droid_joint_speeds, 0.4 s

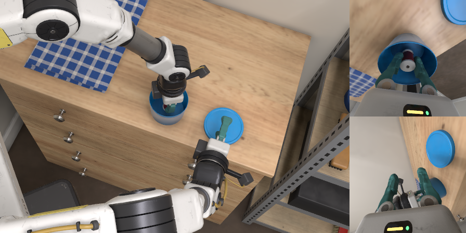R joints 19 75 17 86 -68 -49 102, 604 -84 122, 67 67 -31, -22 -22 -95, 40. L joints -12 72 3 69 -4 39 2, 538 60 50, -1 0 -100, -24 -97 0, 19. Torso joints 819. Camera 275 -356 1078, 23 33 -91, 90 -43 7

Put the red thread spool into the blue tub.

[0.00, 0.00, 0.00, 0.00, 0.00, 0.00, 0.00, 0.44, -0.01, 0.08, -0.01, -0.06, 0.00, -0.03, 0.01, 0.41, 0.000]
